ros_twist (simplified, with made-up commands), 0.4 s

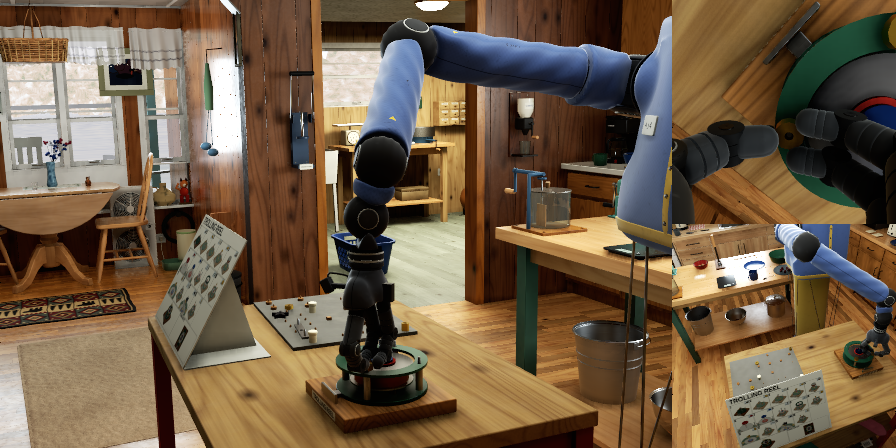R 799 173 934, 3 5 -100, -59 -81 -6, 8, tips 0 -16 158, 15 18 161, -15 13 159. Base. Camera 1014 1394 1396, -13 -98 -17, -99 14 -3

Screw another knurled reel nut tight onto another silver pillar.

twist: {linear: {x: 0.003, y: -0.003, z: 0.000}, angular: {x: 0.00, y: 0.03, z: -1.99}}
gripper: {position: 0.000}
thumb: {thumb_x: 0.000, thumb_y: 0.000, thumb_z: 0.000}
index: {index_x: 0.000, index_y: 0.000, index_z: 0.000}
middle: {middle_x: 0.000, middle_y: 0.000, middle_z: 0.000}
cmd_vel: {linear: {x: 0.000, y: 0.000}, angular: {z: 0.000}}
